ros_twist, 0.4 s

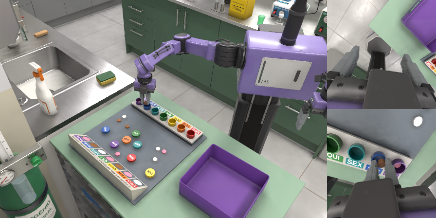R 192 -596 969, 0 -1 -100, 1 -100 1, 18. L 487 45 1206, 0 0 -100, 0 -100 0, 94. Base. Camera 1191 -340 1845, -73 -12 -67, -17 98 1

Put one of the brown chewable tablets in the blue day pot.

right_twist: {linear: {x: 0.000, y: 0.003, z: -0.001}, angular: {x: 0.00, y: 0.00, z: 0.00}}
right_gripper: {position: 0.015}
left_twist: {linear: {x: 0.000, y: 0.000, z: 0.000}, angular: {x: 0.00, y: 0.00, z: 0.00}}
left_gripper: {position: 0.094}
cmd_vel: {linear: {x: 0.000, y: 0.000}, angular: {z: 0.000}}
